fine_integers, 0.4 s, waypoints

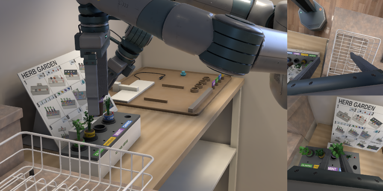R 691 21 205, 53 -16 -83, -28 -96 0, 33. L 624 400 331, 0 0 -100, 0 100 0, 128. Base. Camera 440 1409 697, 7 -94 -33, -100 -7 -2
69092,2067,20494,28996,-4088,8787,3258,62396,40000,33132,19,-31396,4,12800,0,0,0

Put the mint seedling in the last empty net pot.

69077,2266,16894,29024,-4070,8833,2868,62392,39936,33145,20,-31404,-6,12800,3,11,3
